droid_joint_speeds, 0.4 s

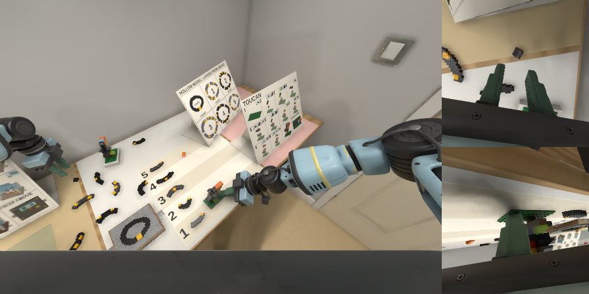R joints 102 27 -132 101 -16 1 89, 417 -12 19, 9 74 -66, -99 12 0, 0. L joints 100 64 -105 56 100 -71 99, 487 613 82, -1 0 -100, 95 32 -1, 30. Torso joints 475. Base. Head 0 48. Camera 144 0 594, 67 0 -74, 0 -100 0

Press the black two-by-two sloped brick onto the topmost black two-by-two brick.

[0.00, 0.00, 0.00, 0.00, 0.00, 0.00, 0.00, 1.00, -0.05, -0.02, 0.01, -0.04, 0.02, 0.04, 0.05, 0.73, 0.000, 0.000, 0.000, 0.000, 0.00, 0.00]
